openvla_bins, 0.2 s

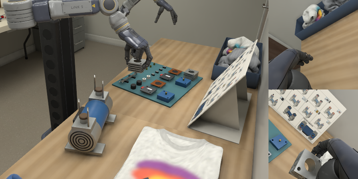R 10 -102 1051, -5 87 48, 94 20 -28, 53, tips 16 12 125, 23 80 125, 6 80 125, -10 43 56, -22 42 51. L 196 -425 1709, -5 87 48, -99 -11 10, 96, tips 15 12 123, 21 -106 124, 4 -106 125, -13 -107 122, -28 -104 102. Base. Camera 1425, 5 -87 -49

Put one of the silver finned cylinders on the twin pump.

101 122 101 130 119 123 100 128 128 128 128 128 128 128 128 128 128 128 128 128 128 128 128 128 128 128 128 128 255 128 128 128 128 128 128 128 128 128 128 128 128 128 128 128 128 128 128
